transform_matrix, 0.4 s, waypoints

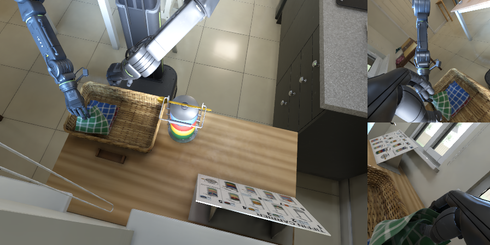R 589 -2 165, 29 23 -93, 73 57 37, 0, tips 14 33 103, 20 47 105, 5 45 105, -8 36 47, -18 35 42. L 516 160 357, 0 -4 -100, 11 99 -4, 29, tips 13 -18 105, 20 -60 106, 6 -60 105, -8 -34 55, -18 -33 50. Base. Camera 945 436 1069, -42 -5 -91, -21 98 4
right matrix: -0.613 0.733 0.295 0.589 0.790 0.568 0.232 -0.002 0.002 0.375 -0.927 0.165; gripper: 0.000; thumb: 0.014 0.033 0.103; index: 0.020 0.047 0.105; middle: 0.005 0.045 0.105; ring: -0.008 0.036 0.047; little: -0.018 0.035 0.042
left matrix: -0.994 0.109 -0.005 0.516 0.109 0.993 -0.035 0.160 0.001 -0.035 -0.999 0.357; gripper: 0.029; thumb: 0.013 -0.018 0.105; index: 0.020 -0.060 0.106; middle: 0.006 -0.060 0.105; ring: -0.008 -0.034 0.055; little: -0.018 -0.033 0.050
base: 0.000 0.000 0.000

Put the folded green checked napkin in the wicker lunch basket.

right matrix: -0.574 0.773 0.271 0.522 0.814 0.573 0.090 -0.028 -0.086 0.272 -0.958 0.077; thumb: 0.014 0.042 0.100; index: 0.019 0.043 0.103; middle: 0.004 0.042 0.103; ring: -0.008 0.035 0.048; little: -0.018 0.034 0.043
left index: 0.020 -0.060 0.105; ring: -0.009 -0.034 0.055
